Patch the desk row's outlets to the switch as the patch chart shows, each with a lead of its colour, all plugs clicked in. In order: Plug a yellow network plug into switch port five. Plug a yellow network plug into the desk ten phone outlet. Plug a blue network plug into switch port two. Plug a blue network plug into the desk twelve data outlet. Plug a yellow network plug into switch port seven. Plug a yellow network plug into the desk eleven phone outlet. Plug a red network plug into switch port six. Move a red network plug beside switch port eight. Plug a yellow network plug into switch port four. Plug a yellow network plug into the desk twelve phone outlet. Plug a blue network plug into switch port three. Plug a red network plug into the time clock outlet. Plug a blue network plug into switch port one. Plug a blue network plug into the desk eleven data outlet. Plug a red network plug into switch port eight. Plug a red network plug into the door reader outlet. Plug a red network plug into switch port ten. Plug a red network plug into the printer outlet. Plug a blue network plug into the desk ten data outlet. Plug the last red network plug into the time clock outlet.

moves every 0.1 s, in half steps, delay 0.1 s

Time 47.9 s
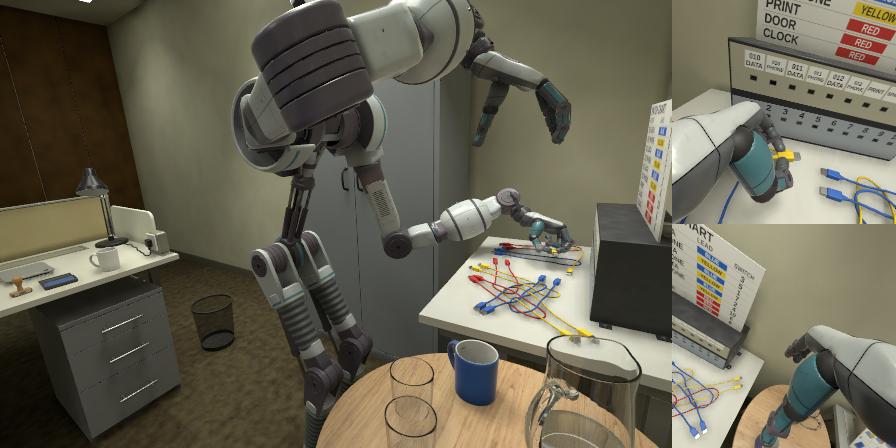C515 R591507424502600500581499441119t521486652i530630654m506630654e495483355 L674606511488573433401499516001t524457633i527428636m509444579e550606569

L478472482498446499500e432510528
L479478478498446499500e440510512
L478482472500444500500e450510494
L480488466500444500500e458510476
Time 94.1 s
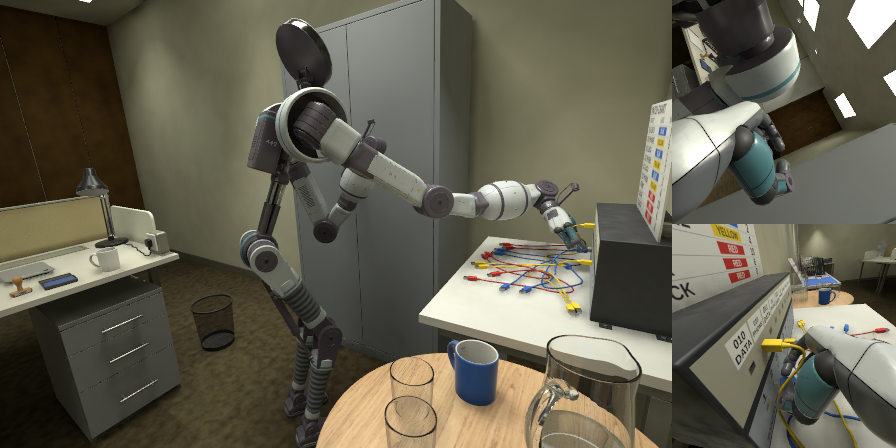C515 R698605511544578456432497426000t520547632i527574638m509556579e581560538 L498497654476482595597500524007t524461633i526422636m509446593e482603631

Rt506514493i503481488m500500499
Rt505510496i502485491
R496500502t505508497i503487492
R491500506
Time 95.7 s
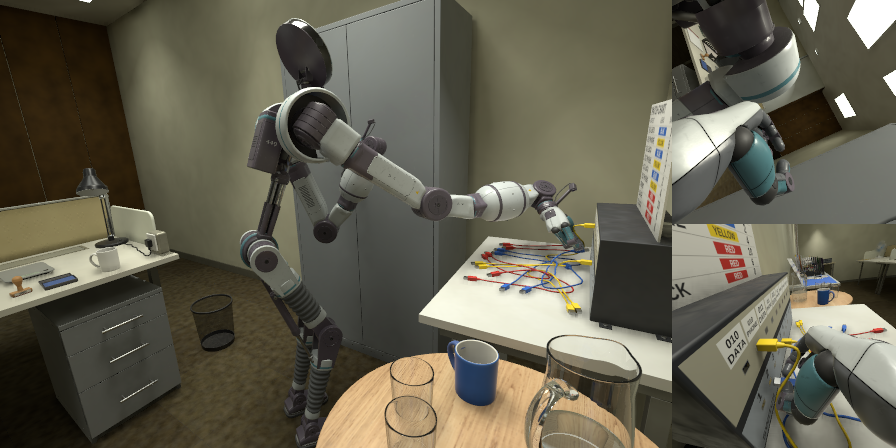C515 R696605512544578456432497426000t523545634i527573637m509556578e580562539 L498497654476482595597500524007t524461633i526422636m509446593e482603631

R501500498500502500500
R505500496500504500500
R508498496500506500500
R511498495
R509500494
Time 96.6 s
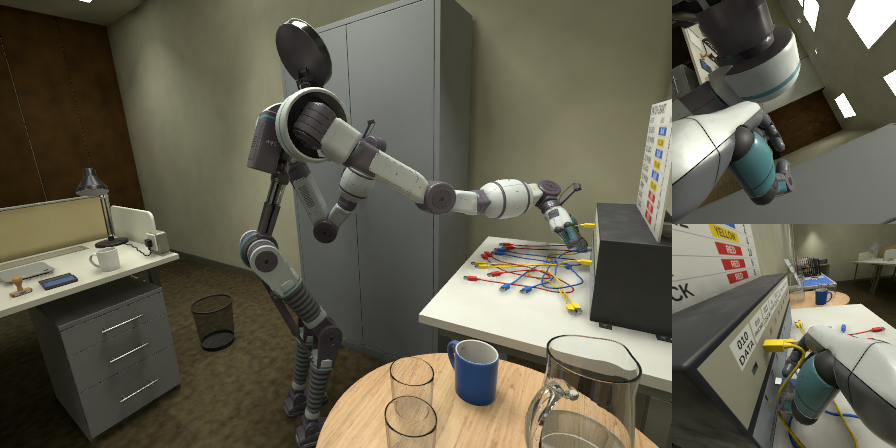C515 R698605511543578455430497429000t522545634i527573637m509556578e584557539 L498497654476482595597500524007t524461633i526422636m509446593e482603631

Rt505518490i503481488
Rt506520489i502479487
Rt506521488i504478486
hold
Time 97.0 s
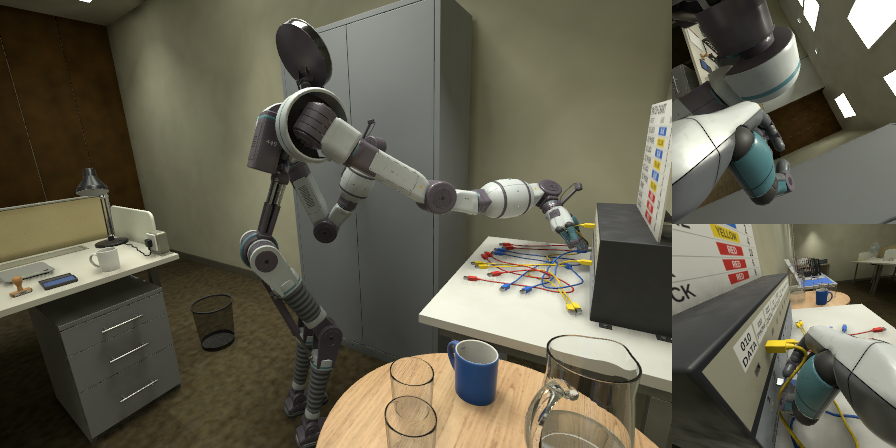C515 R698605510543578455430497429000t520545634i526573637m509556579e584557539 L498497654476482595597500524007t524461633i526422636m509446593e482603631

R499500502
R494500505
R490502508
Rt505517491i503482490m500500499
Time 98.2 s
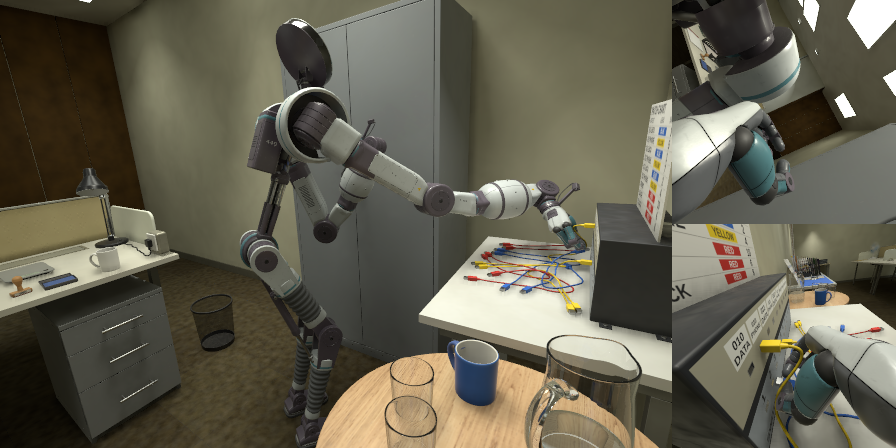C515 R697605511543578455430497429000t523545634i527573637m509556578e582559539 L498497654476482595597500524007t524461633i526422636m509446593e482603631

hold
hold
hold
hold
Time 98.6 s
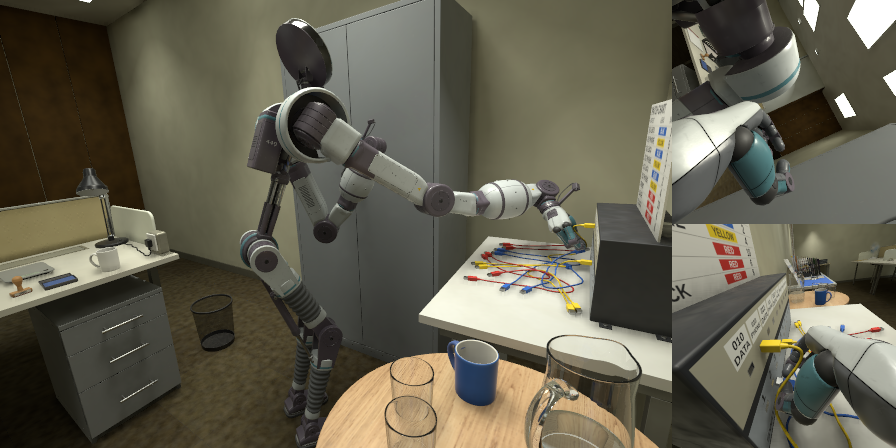C515 R697605511543578455430497429000t523545634i527573637m509556578e582559539 L498497654476482595597500524007t524461633i526422636m509446593e482603631

hold
hold
hold
hold
hold
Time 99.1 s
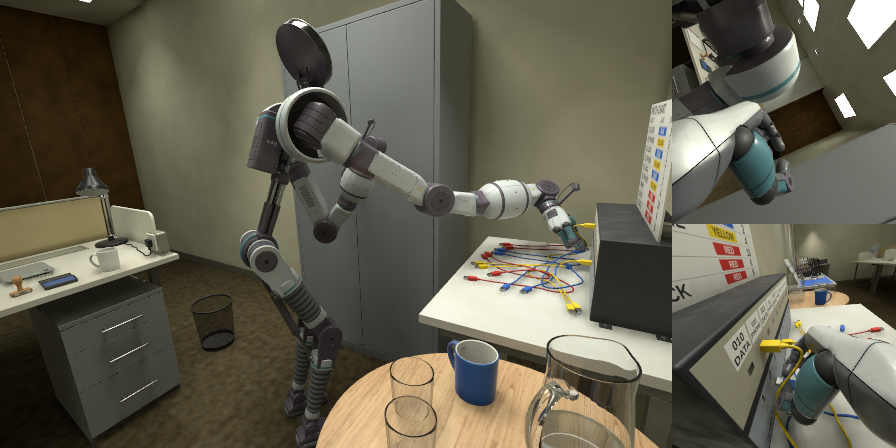C515 R697605511543578455430497429000t523545634i527573637m509556578e582559539 L498497654476482595597500524007t524461633i526422636m509446593e482603631

hold
hold
hold
hold
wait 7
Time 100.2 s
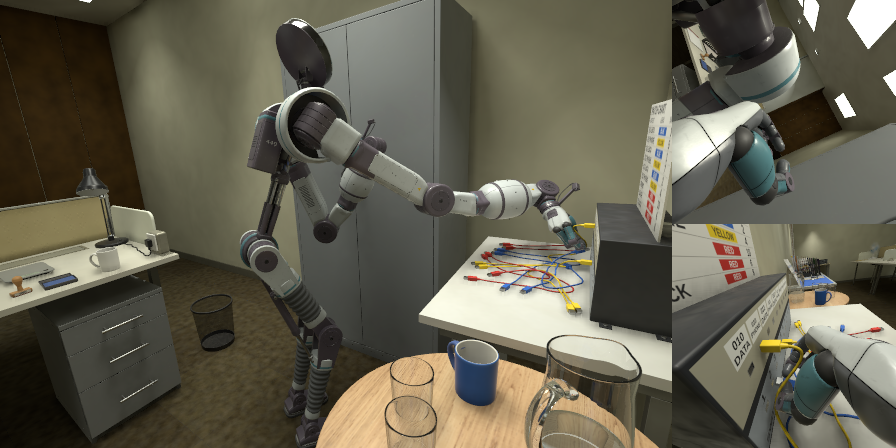C515 R697605511543578455430497429000t523545634i527573637m509556578e582559539 L498497654476482595597500524007t524461633i526422636m509446593e482603631

hold
hold
hold
hold
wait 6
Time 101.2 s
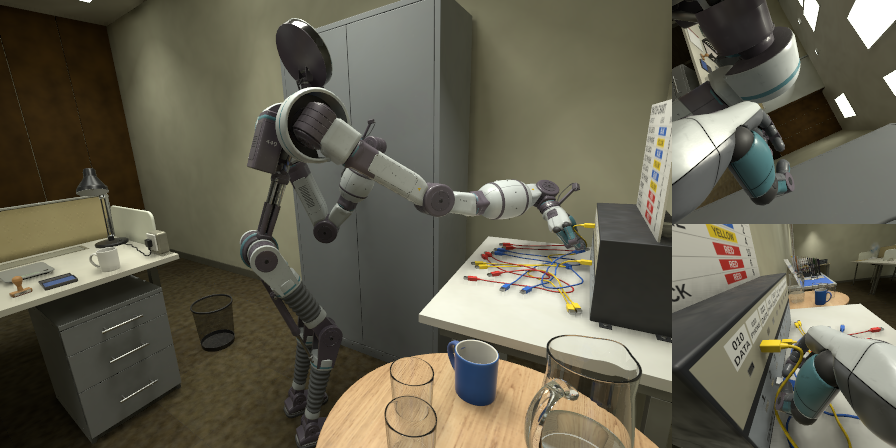C515 R697605511543578455430497429000t523545634i527573637m509556578e582559539 L498497654476482595597500524007t524461633i526422636m509446593e482603631

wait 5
R499500502
R490500508
R479500512
R475500514
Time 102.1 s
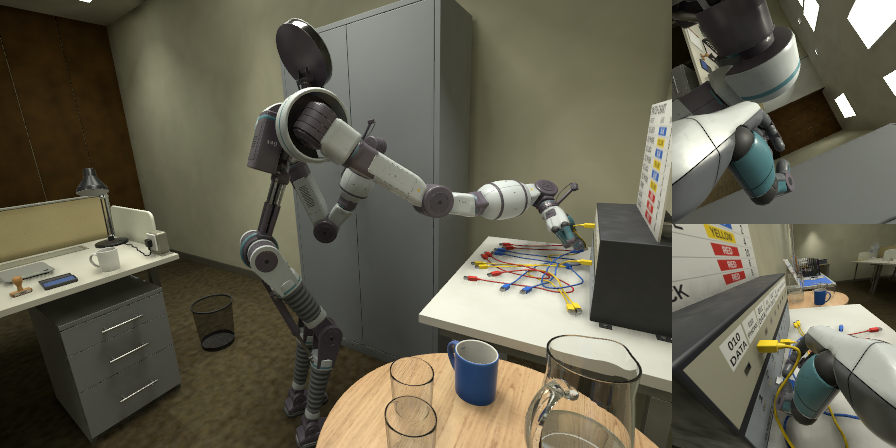C515 R695605513543578455430497429000t523545634i527573637m509556578e580562540 L499497654476482595597500524007t524461633i526422636m509446593e482603631

R475500514t502513494i502487493
R471502517t502512494i502488493
R465504519i502487493
R462504520i502488493
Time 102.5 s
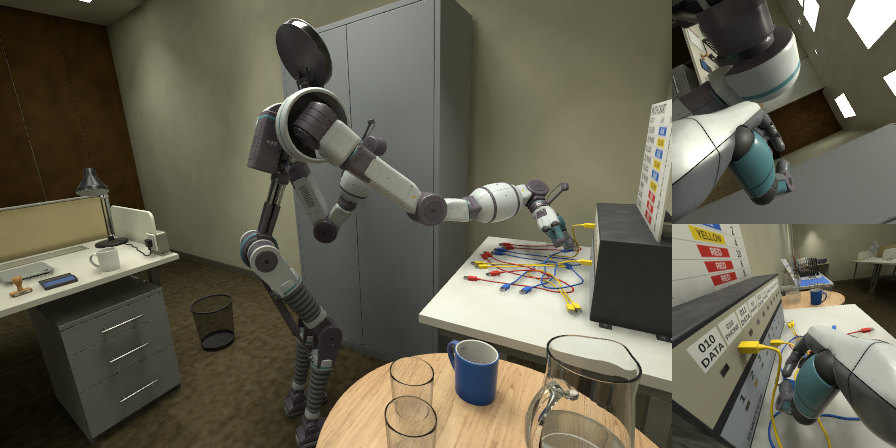C515 R688605516543578455430497429000t523545634i527573637m509556578e574569540 L498497654476482595597500524007t524461633i526422636m509446593e482603631

R462506520t502514493i502486492
R462506520t502516492i502484491
R462506520t503517491i503482490
R463504521t504520489i504481488
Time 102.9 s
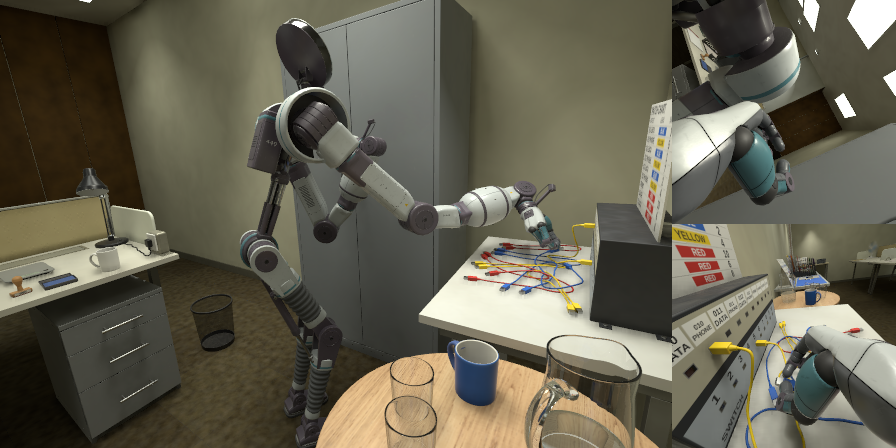C515 R680606521543578455430497429000t523544635i527573637m509556578e567577541 L498497654476482595597500524007t524461633i526422636m509446593e482603631

R466506520t504522487i504479487
R478504511t504521488
Rt502517491i502483490m500501499
Rt501512493i500487492
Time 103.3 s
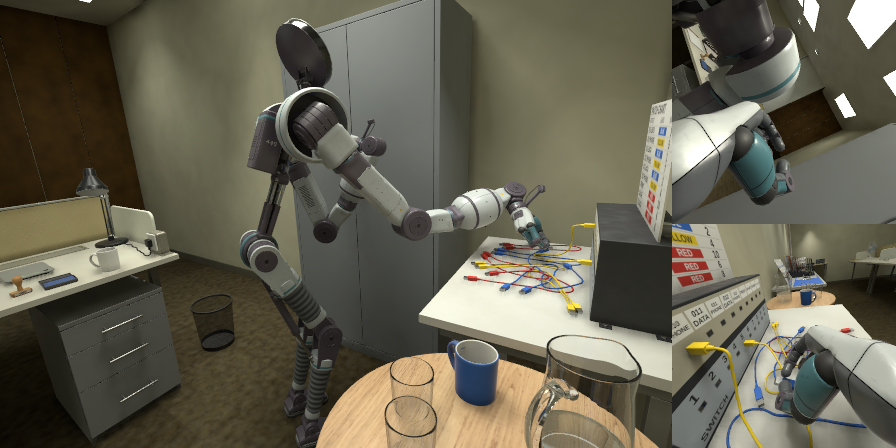C515 R675607523543578455430497429000t524545635i529573637m509556578e563580542 L498497654476482595597500524007t524461633i526422636m509446593e482603631

Rt501511494i500488493
Rm500500501
R499498502500498500500
R491502506500488500500
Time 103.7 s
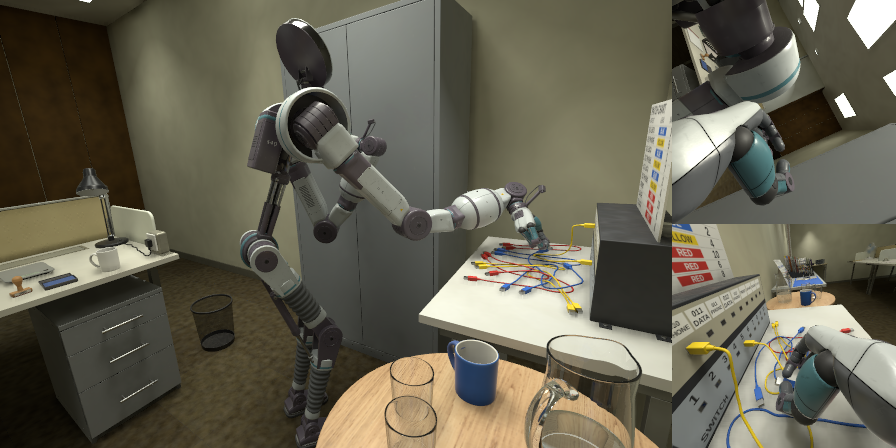C515 R675607523543578455430497428000t523544635i527572637m509556578e563580542 L498497654476482595597500524007t524461633i526422636m509446593e482603631

R479506510500474500500e454544468
R470510511501460498500t503513493i503487493e429562448
R468508512501448498500e417566434
R468508512501442498500t503515492i503486492e411560425
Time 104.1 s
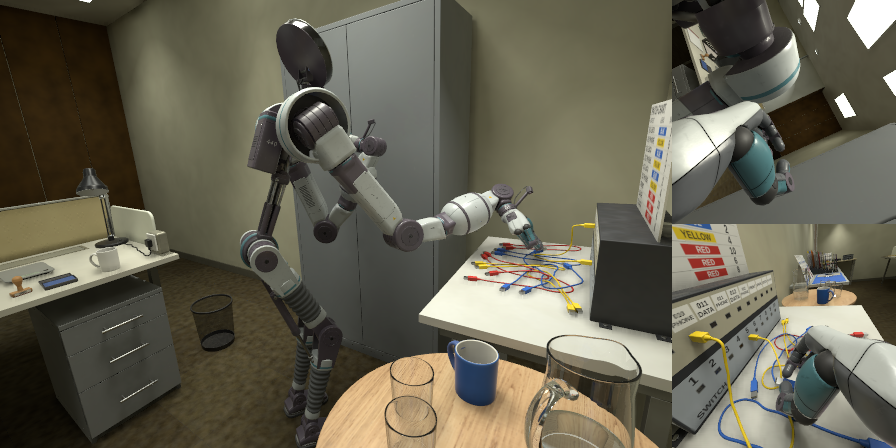C515 R670608526554578469453498412000t524544635i528572637m509556578e549592532 L498497654476482595597500524007t524461633i526422636m509446593e482604631

R472510509500442497500t502517490i502484490e414550418
R474510509501442496500t502519489i502482489e420540412
R474512509501440498500t504521488i504480488e422530406
R474512509503440500500t504523487i504479487e428520401
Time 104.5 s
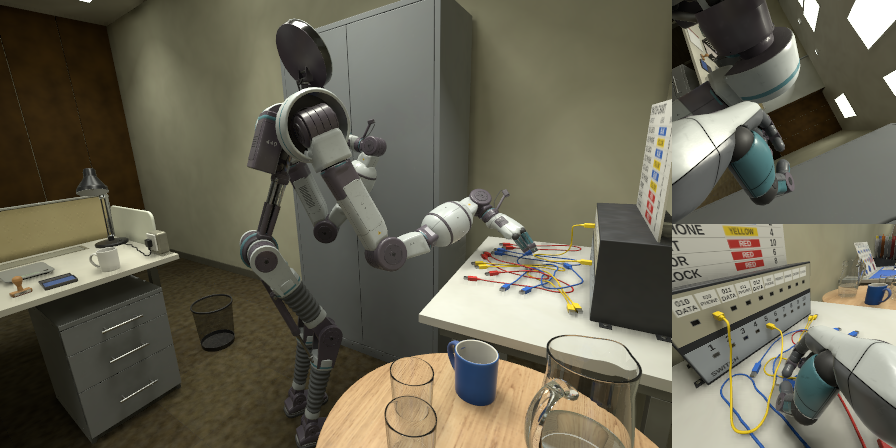C515 R664610530563578496495498400000t523545635i530572637m509556578e532601513 L498497654476482595597500524007t524461633i526422636m509446593e482604631

R474514509504442498500e432510399
R472522512504452498500i504479486e440504412
R472528512502462497500t507523486
R480538511501478498500
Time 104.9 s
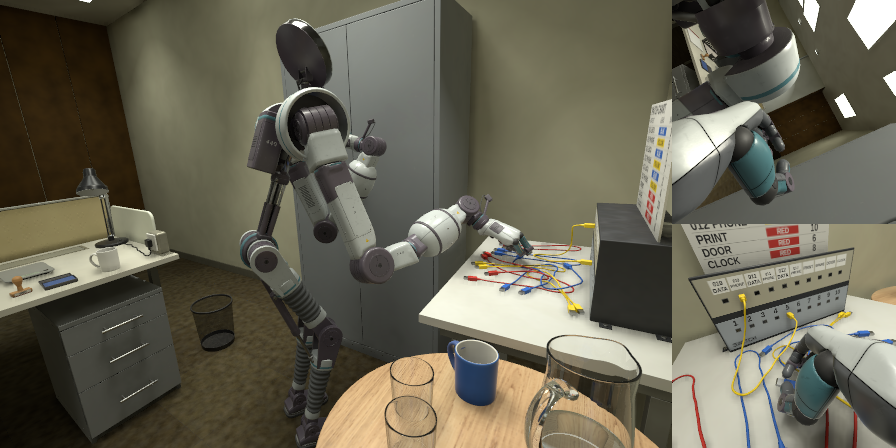C515 R658615533561577519531499405000t521544635i527572637m509556578e519602495 L498497653476482595597499524007t524461633i526422636m509446593e482603631

R489540505t506519489i504483489
R497526500t501508497i501493497
R498514499t499500500i500499500
R500512500t498499501i500500499
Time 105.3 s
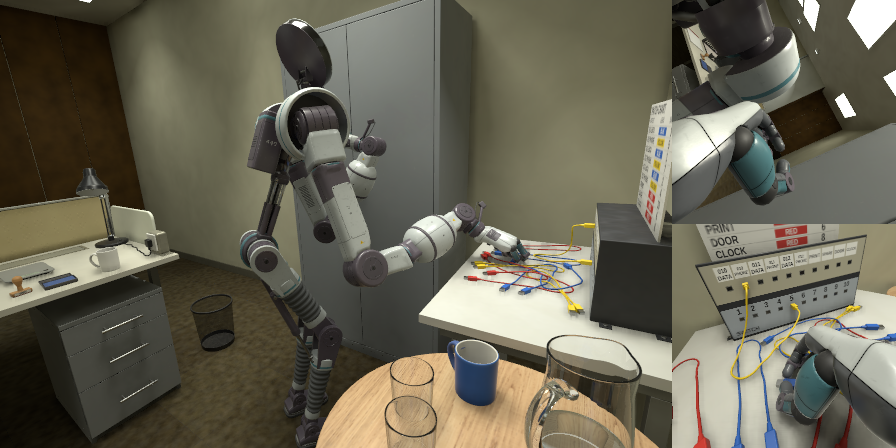C515 R657619534561576522534500406000t523544635i526573638m509556578e516602494 L498497654476482595597500524007t524461633i526422636m509446593e482603631

Rt498498500i500501499
Ri500501500
Rt499497499i499503500
Rt500494499i499506499m500499504
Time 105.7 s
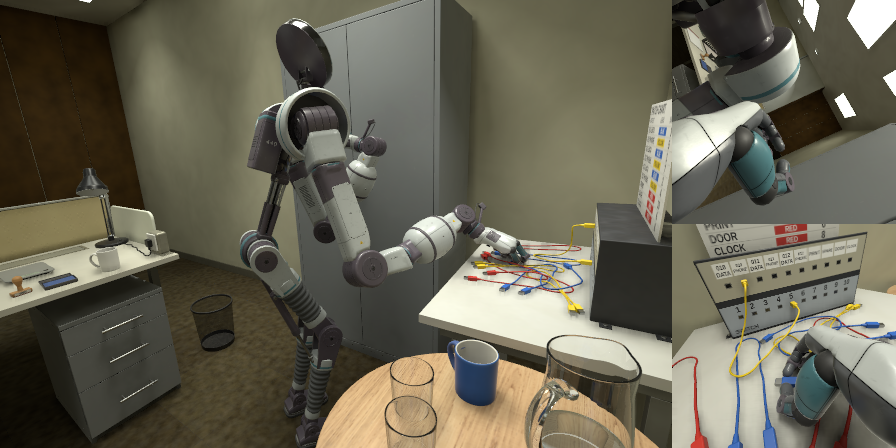C515 R657620534560577522534500406004t521542635i526575637m509556578e516603494 L498497654476482595597500524007t524461633i526422636m509446593e482604631

Rt502492498i499508498m500498508
Rt503495499i500504499m500498509
Rt502499500m500499509
Ri500499500m500500506
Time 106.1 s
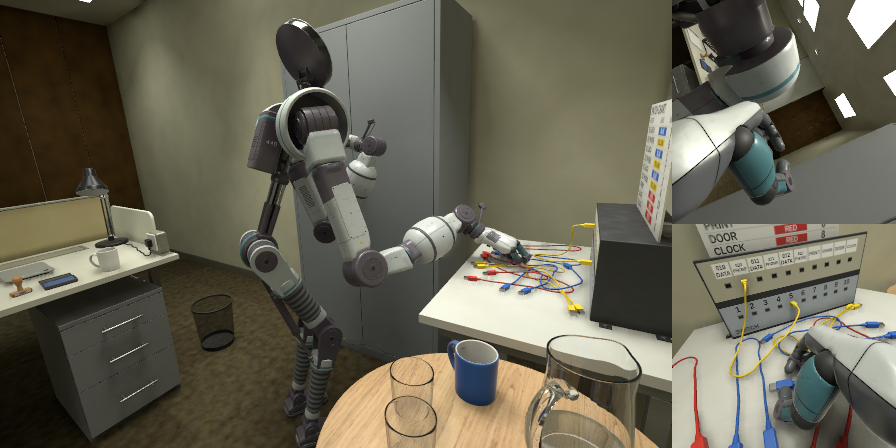C515 R657620534561577522534500406012t523535633i526581636m509554588e516603494 L498497654476482595597500524007t524461633i526422636m509446593e482604631

R500498500t501502500i500499500m500500504
R500490500
R500476500
R500458500e513494492
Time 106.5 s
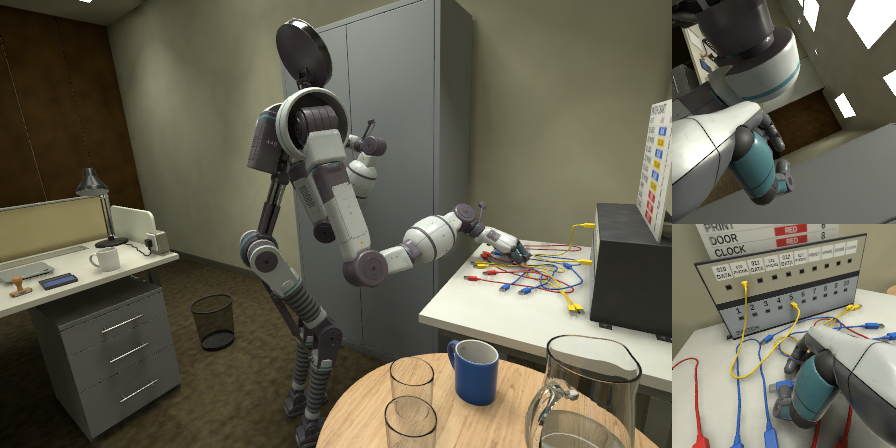C515 R657618534561577522534500406010t524537634i526580636m509554592e516602494 L498497654476482595597500524007t524461633i526422636m509446593e482604631

R500448500
R500464500
R500486500
Rm500500501
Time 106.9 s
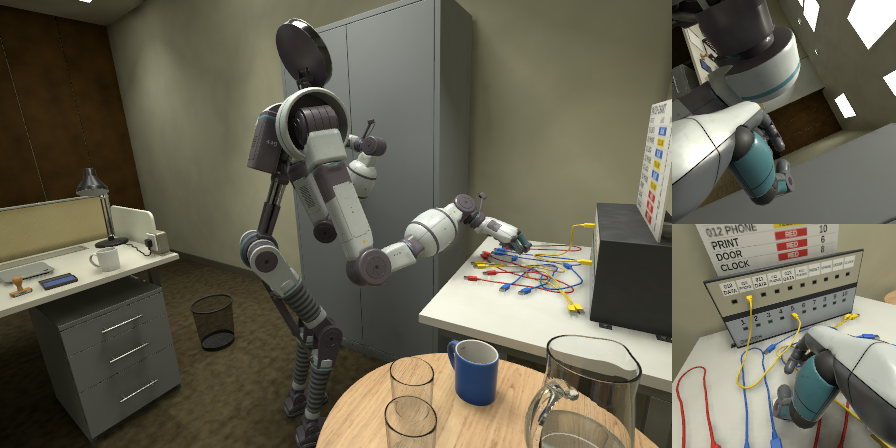C515 R657610534560577522534500406010t524537634i526580636m509554592e519602494 L498497654476482595597500524007t524461633i526422636m509446593e482604631

hold
R501500498
R510484492
R524462480501498498500t500498500i500501500
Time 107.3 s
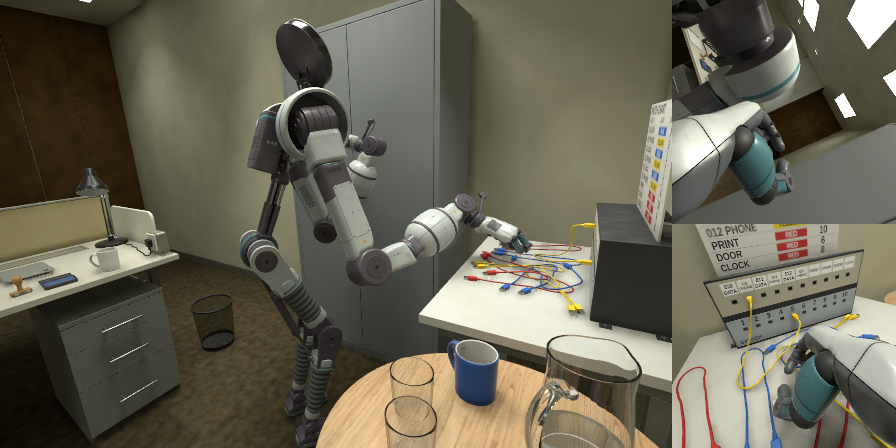C515 R658609533561577522534500406010t524537633i526580636m509554593e519601494 L498497654476482595597500524007t524461633i526422636m509446593e482604631

R550460459502496497500t500495500i499504500e536480474
R575474438503494492500t500494500i499505500e541474463
R588498430505492489500e534474462
R590522431505492489500e529478469
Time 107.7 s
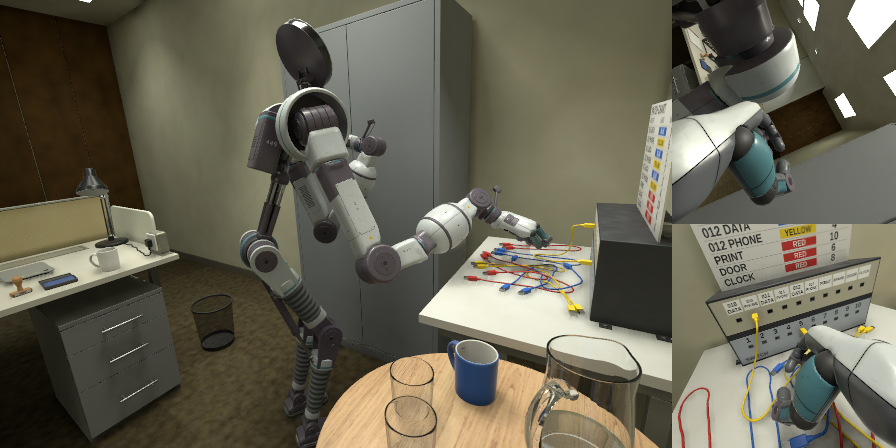C515 R672603522563573526538500407018t524531633i525585636m509554593e527596487 L498497654476482595597500524007t524461633i526422636m509446593e482604631

R577544446504494491500e523484482
R560556464e517490497
R537554482501500496500e511498508
R520546492
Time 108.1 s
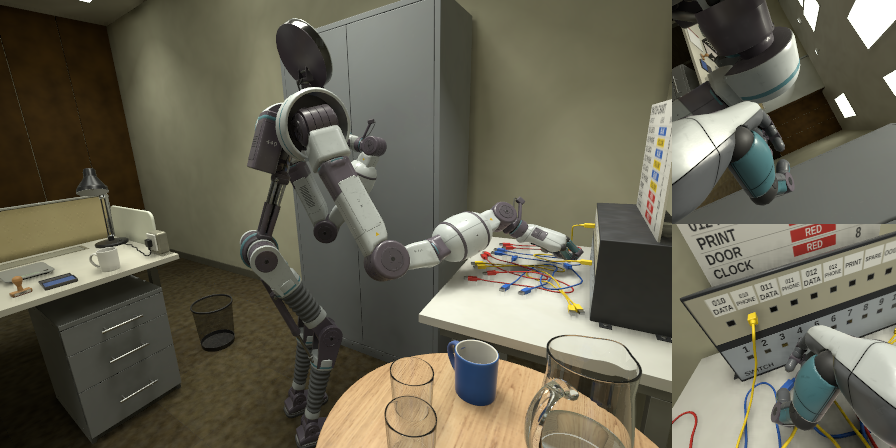C515 R686614514565570529540500409018t524531633i525585636m509554593e532594485 L499497654476482596597500524007t524461633i526422636m509446593e482603631

R508530499
hold
hold
R500502500
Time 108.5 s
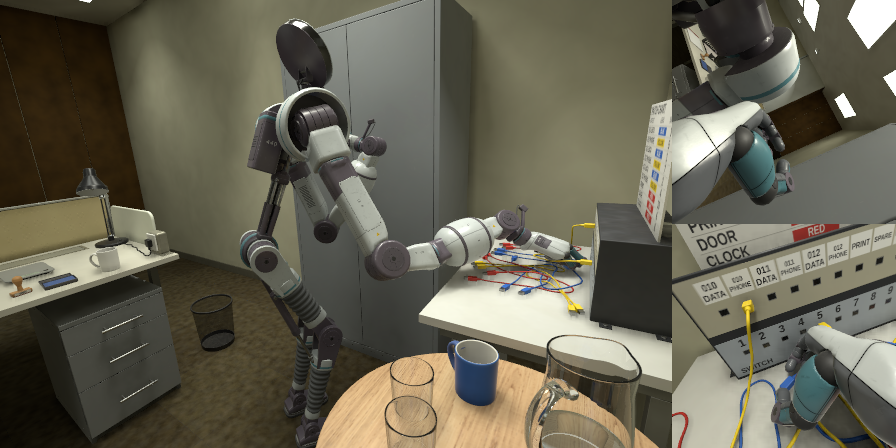C515 R687617513566569529540500408018t524531633i525585636m509554593e532594487 L498497654476482595597500524007t524461633i526422636m509446593e482604631

hold
R506506499
R509510497
R508516499
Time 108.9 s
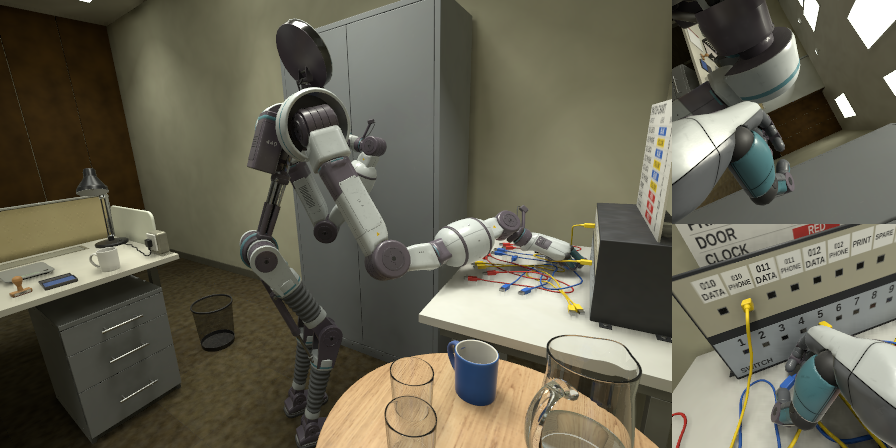C515 R688618513566569529540500408018t524531633i525585636m509554593e533594487 L498497654476482595597500524007t524461633i526422636m509446593e482604631

R503518500
R495514504
R491506509
R489504512
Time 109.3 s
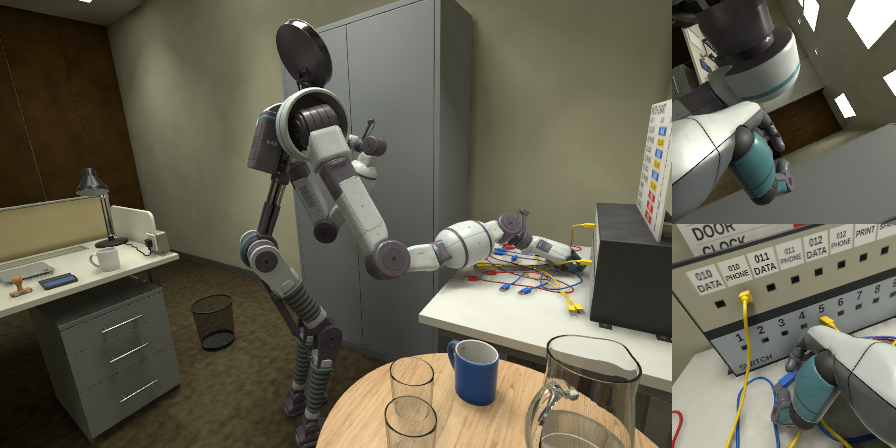C515 R688621514566569529540500408019t524531633i525586636m509554593e532595488 L498497654476482595597500524007t524461633i526422636m509446593e482604631

R489504512t500501500
Rt500505500
R502504501
R507504497
